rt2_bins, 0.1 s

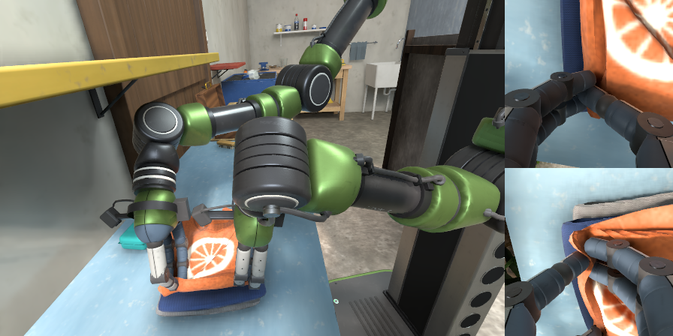R 636 171 69, -2 15 -99, -13 -98 -14, 0, tips 0 -8 146, 12 5 147, -12 5 147. L 520 186 66, 17 -3 -98, -13 -99 0, 0, tips 0 0 143, 12 -3 146, -12 -8 146. Base. Camera 539 473 389, -13 -89 -43, -98 17 -6

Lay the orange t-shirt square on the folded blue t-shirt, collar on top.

0 129 130 128 128 128 128 255 128 128 128 128 128 128 128 128 128 128 129 127 128 128 128 255 128 128 128 128 128 128 128 128 128 128 128 128
